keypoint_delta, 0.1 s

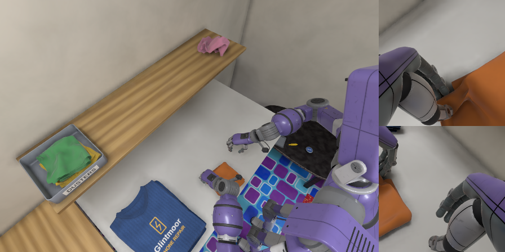R 245 948 480, -6 100 -6, -96 -4 27, 31, tips 15 24 124, 21 70 125, 4 70 125, -12 70 122. L 109 1026 342, 3 100 5, 69 2 -73, 16, tips 15 -31 124, 21 -62 125, 4 -62 125, -12 -63 122. Base. Camera 1826, 0 83 56, 100 0 0

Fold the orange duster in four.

R500500500496500501504500499t500499500i500500500m500500500r500499500 L500503500503500497497500503t500500500i500500500m500500500r500500500 B500500500
